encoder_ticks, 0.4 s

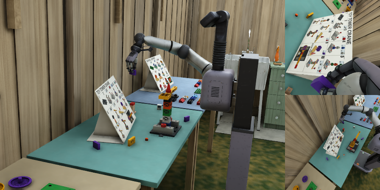R joints 120 30 75 62 -54 -81 -42, 575 -96 295, 2 -21 -98, 30 93 -20, 9, tips 12 26 105, 19 47 106, 5 49 105, -9 36 47. Torso joints 658. Base. Camera -120 1780 651, 31 -92 -25, -95 -32 4
3417,2388,2904,2757,1434,1132,1565,9,12,26,105,19,47,106,5,49,105,-9,36,47,658,0,0,2048

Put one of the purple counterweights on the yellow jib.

3417,2388,2904,2755,1434,1132,1564,0,15,42,100,18,38,102,5,43,102,-9,37,47,658,-70,65,2048
